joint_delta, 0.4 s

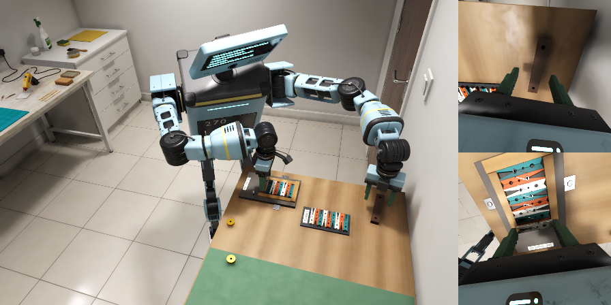R joints 119 1 -83 86 -91 97 25, 459 77 48, -1 0 -100, 87 -49 -1, 72. L joints 137 39 -120 52 -67 83 149, 648 420 52, 0 -1 -100, 63 78 -1, 62. Torso joints 356. Base. Camera 1350 -175 913, -78 11 -62, 19 98 -6

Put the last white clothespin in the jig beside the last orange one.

R497501498503498497503494 L473487502464500483498500 B500500500
